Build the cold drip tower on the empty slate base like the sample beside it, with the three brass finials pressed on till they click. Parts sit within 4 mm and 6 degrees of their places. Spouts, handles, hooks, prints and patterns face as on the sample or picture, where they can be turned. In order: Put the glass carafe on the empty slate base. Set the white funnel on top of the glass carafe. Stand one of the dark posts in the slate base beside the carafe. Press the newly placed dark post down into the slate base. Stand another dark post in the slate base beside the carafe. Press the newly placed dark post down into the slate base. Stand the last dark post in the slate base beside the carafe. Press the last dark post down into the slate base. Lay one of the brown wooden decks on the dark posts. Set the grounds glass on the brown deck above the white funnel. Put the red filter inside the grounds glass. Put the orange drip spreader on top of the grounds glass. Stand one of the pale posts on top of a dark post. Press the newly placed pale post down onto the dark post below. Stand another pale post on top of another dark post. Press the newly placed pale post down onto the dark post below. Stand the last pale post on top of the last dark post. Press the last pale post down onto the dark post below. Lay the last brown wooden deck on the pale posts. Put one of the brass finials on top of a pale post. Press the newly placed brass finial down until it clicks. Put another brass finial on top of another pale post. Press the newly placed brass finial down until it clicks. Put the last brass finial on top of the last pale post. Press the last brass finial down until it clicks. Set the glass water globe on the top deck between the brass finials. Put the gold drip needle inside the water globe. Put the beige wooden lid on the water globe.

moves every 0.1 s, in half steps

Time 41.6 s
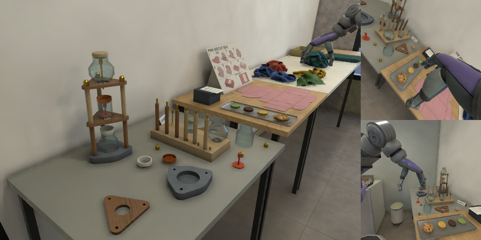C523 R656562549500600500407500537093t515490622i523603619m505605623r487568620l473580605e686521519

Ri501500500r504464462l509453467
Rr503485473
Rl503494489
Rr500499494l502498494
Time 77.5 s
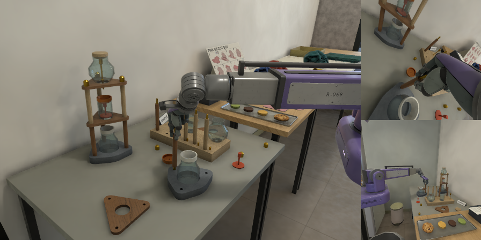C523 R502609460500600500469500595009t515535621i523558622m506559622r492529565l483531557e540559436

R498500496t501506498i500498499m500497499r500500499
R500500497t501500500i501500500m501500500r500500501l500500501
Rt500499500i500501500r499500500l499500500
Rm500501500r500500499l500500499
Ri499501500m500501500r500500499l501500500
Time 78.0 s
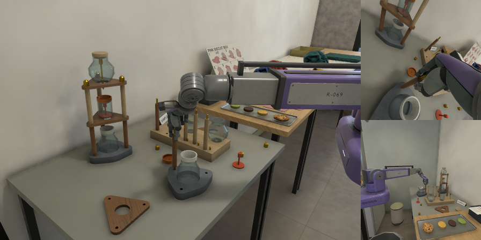C523 R502610459500600500469500595012t515533622i524560622m506560623r492529565l482531557e539559435

Rt500499500i500501501m500502500l501500500
Rt500495500i500505501m500506500r500500501l500500501
Rt500494500i500508501m500507500r500500505l500499505
Rt500496500i500506500m500505500r500499506l500501508
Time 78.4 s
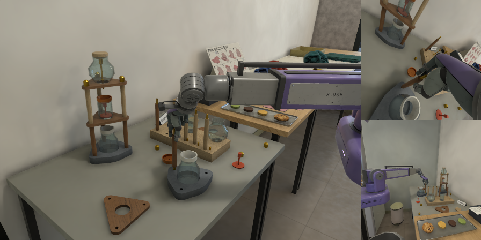C523 R502610459500600500469500595023t515528622i524566623m506566623r492529568l482530560e539560435

Rt500499500i500502500r499501508l500501506
Rt500501500r499502506l500502508
Rr499502505
Rl500501505
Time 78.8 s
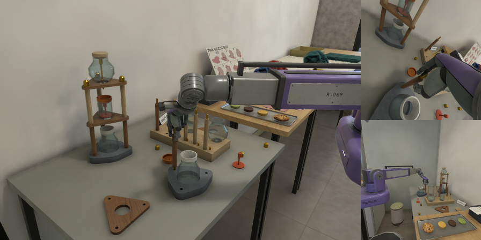C523 R502610459500600500469500595024t515528622i524567623m506567623r491531577l482532569e539560435

Rr500501502
hold
R501496501t500498500i500502500m500502500
R501484501t500495500i500505500m500505500
R501470501t500491500i500508500m500508500
R503450503t500492500i500508500m500508500
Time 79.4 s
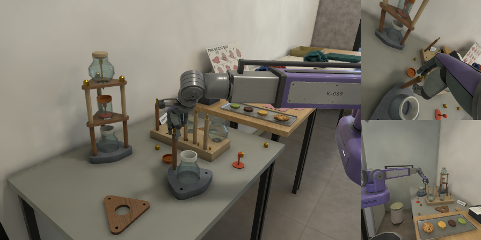C523 R502607459500600500469500595034t515523622i524572623m506572623r491532578l482532570e539557435

R506440500m500505500
R514450488
R522472476
R524488474
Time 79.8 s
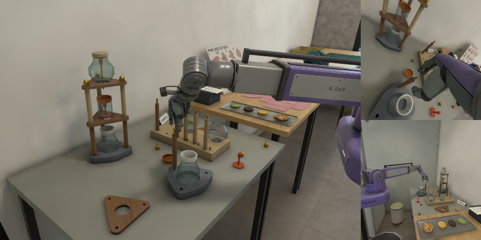C523 R504598457500600500469500595044t515519622i524577623m506577623r491532578l482532570e541550433

R522496476500500503500
R514500485
R507502495
R503508500
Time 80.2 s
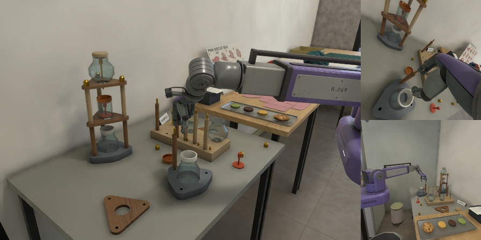C523 R506598453499600500469500595044t515519622i524577623m506577623r491532578l482532570e544550430

R501514501
R501518501
R502520504
R502524504
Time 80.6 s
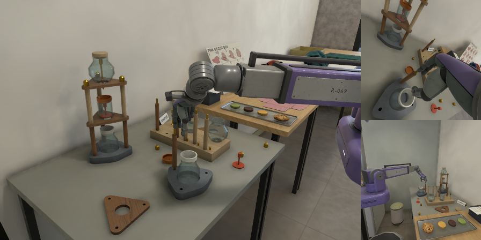C523 R506600453499600501469499595043t515519622i524576623m506577623r491532578l482532570e544552430

R502530504
R501530501
R501528501i500501500
R501520501497500497500
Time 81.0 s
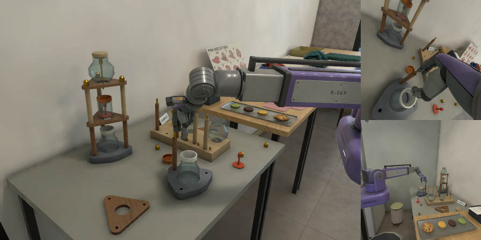C523 R507604454498600501469498595044t515518622i524577623m506577623r491532578l482532570e545555430

hold
hold
R500506500
R499492501t500501500i500499500m500499500
R499472504t500505500i500495500m500495500
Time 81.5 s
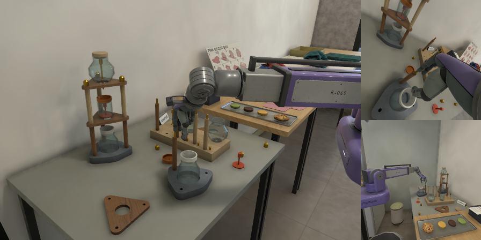C523 R507603454498600501469498595044t515518622i524577623m506577623r491532578l482532570e545555430

R501454514
R501450537t500504500i500495500m500495500
R498456564t500503500i500495500m500495500
R498466591t500503500
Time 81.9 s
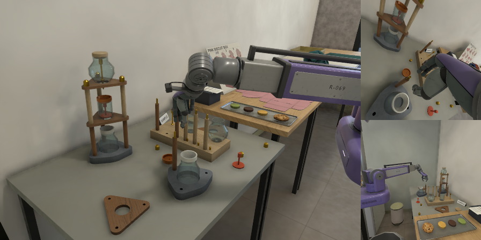C523 R506595460500600500469500595032t515524622i524571623m506570623r491532578l482532570e544547436

R497472609i500498500m500499500
R496478619t500510497i499495499m500495498r500499497l501500499
R498482620t500501500i500499500m500500501r500499500l500500501
R496486622t500503500i500498500m500498500r500500499l500500501
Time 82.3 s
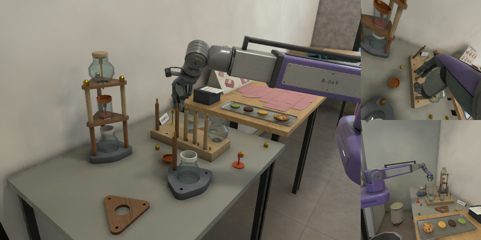C523 R505590482500600499469501595021t515530620i523566623m506566622r491531577l482532569e543543455

R496492625t500497502i501502501m500502501r500500501l500501502
R496498622t500498501i500502500
R496504616
R497514595
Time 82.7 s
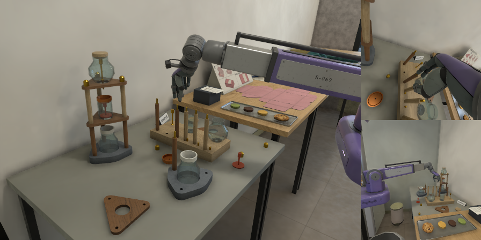C523 R505590507500600499469501595026t515527622i524568623m506568623r491531579l482532571e541543475

R497522574r500500499
R499526543
R502526518
R501516501
